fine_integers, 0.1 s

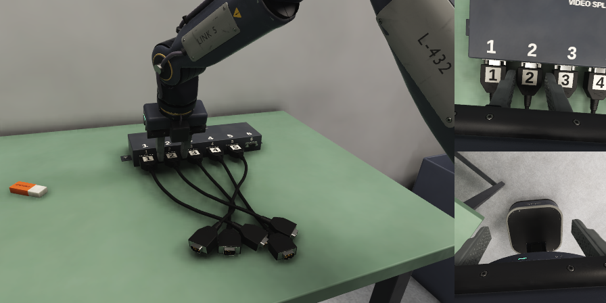R 445 6 222, 0 0 -100, 0 -100 0, 110. L 337 737 35, 27 26 -93, 70 -71 0, 39. Camera -190 401 346, 83 34 -44, 40 -92 5
44510,574,22210,31404,7,-33,11000,33735,73746,3535,-27310,-11211,-5337,3874

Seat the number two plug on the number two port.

44498,552,22211,31415,9,-16,11000,33647,73686,5541,-27306,-11210,-5330,3874
